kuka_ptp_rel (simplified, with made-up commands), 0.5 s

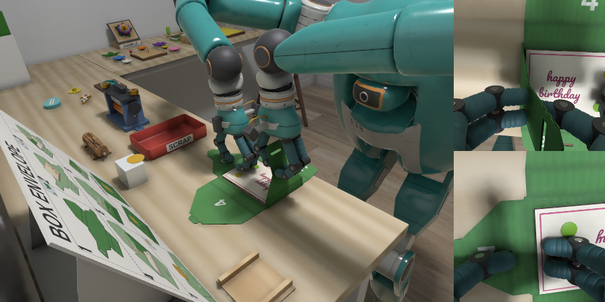R joints 126 74 -99 122 98 -66 -18, 446 -158 5, 1 10 -100, 0 100 10, 25, tips 0 -22 129, 12 20 130, -12 20 130. L joints 133 38 -90 99 -75 81 -3, 448 -25 52, 0 6 -100, 0 -100 -6, 0, tips 0 8 128, 12 -8 130, -12 -8 130. Torso joints 348. Base. Camera 844 329 436, -52 -68 -53, -77 64 -7

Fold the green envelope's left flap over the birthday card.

R: PTP_REL {A1 -0.02, A2 -0.05, A3 0.01, A4 -0.13, A5 0.06, A6 -0.01, A7 -0.10}
R: GRIP(26.8)
R: SET_index({index_x 0.0, index_y 1.1, index_z 0.1})
L: PTP_REL {A1 -1.64, A2 -0.20, A3 -1.00, A4 0.47, A5 -1.80, A6 -1.42, A7 0.35}
L: SET_index({index_x 0.0, index_y 1.1, index_z 0.0})
L: SET_middle({middle_x 0.0, middle_y 1.1, middle_z 0.0})
